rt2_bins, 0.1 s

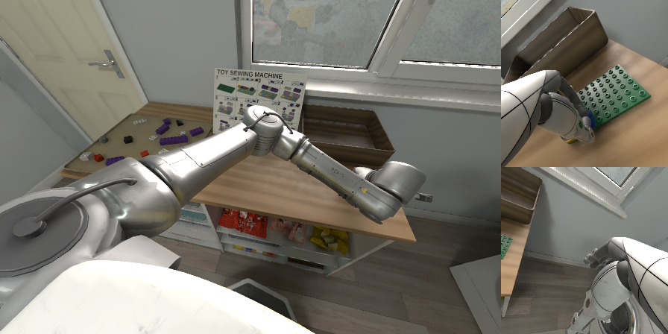R 464 -471 248, 0 0 -100, 97 -26 0, 104, tips 9 -10 133, 25 112 135, 7 113 135, -11 113 131. L 584 -182 21, 1 0 -100, -99 -16 -1, 0, tips 18 -42 121, 20 -59 121, 7 -48 69, -11 -46 61. Base. Head 24 48. Camera 127 29 533, 61 27 -74, 41 -91 0

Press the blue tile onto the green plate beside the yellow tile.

0 128 128 128 128 128 128 0 128 128 128 128 128 128 128 128 128 128 128 128 128 129 132 128 129 128 210 127 133 128 127 123 128 128 129 131 128 128 130 128 128 128 128 128
